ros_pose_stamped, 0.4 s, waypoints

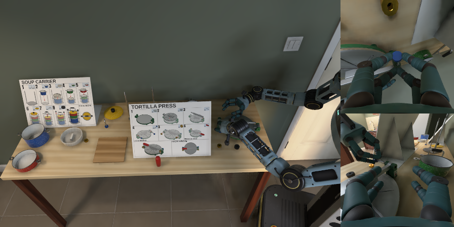R 574 -211 77, 63 75 -18, 77 -64 0, 63, tips 19 -40 131, 19 39 132, -19 40 131, -19 -40 131. L 589 -67 76, 40 -55 -74, 92 25 31, 15, tips 19 15 130, 19 -16 130, -19 -5 131, -19 4 131. Base. Camera 533 838 1080, 26 -65 -71, -94 -33 -4
right_pose: {position: {x: 0.5737, y: -0.2106, z: 0.0773}, orientation: {x: -0.695, y: -0.324, z: -0.582, w: 0.271}}
right_gripper: {position: 0.0630}
right_thumb: {thumb_x: 0.0188, thumb_y: -0.0398, thumb_z: 0.1310}
right_index: {index_x: 0.0186, index_y: 0.0394, index_z: 0.1315}
right_middle: {middle_x: -0.0186, middle_y: 0.0402, middle_z: 0.1309}
right_ring: {ring_x: -0.0186, ring_y: -0.0399, ring_z: 0.1312}
left_pose: {position: {x: 0.5886, y: -0.0672, z: 0.0757}, orientation: {x: 0.607, y: 0.707, z: -0.083, w: 0.353}}
left_gripper: {position: 0.0147}
left_thumb: {thumb_x: 0.0193, thumb_y: 0.0153, thumb_z: 0.1298}
left_index: {index_x: 0.0186, index_y: -0.0156, index_z: 0.1303}
left_middle: {middle_x: -0.0186, middle_y: -0.0049, middle_z: 0.1306}
left_ring: {ring_x: -0.0186, ring_y: 0.0044, ring_z: 0.1307}
base: {forward: 0.0000, left: 0.0000, turn_left: 0.000}

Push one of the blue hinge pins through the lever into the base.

right_pose: {position: {x: 0.5737, y: -0.2108, z: 0.0772}, orientation: {x: -0.695, y: -0.324, z: -0.582, w: 0.271}}
right_gripper: {position: 0.0631}
right_thumb: {thumb_x: 0.0188, thumb_y: -0.0399, thumb_z: 0.1310}
right_index: {index_x: 0.0186, index_y: 0.0397, index_z: 0.1315}
right_middle: {middle_x: -0.0186, middle_y: 0.0399, middle_z: 0.1316}
right_ring: {ring_x: -0.0186, ring_y: -0.0401, ring_z: 0.1312}
left_pose: {position: {x: 0.5905, y: -0.0769, z: 0.0761}, orientation: {x: 0.608, y: 0.706, z: -0.083, w: 0.354}}
left_gripper: {position: 0.0002}
left_thumb: {thumb_x: 0.0190, thumb_y: -0.0090, thumb_z: 0.1176}
left_index: {index_x: 0.0176, index_y: 0.0241, index_z: 0.1016}
left_middle: {middle_x: -0.0186, middle_y: 0.0321, middle_z: 0.0999}
left_ring: {ring_x: -0.0186, ring_y: -0.0329, ring_z: 0.0994}
base: {forward: -0.0001, left: -0.0002, turn_left: 0.000}
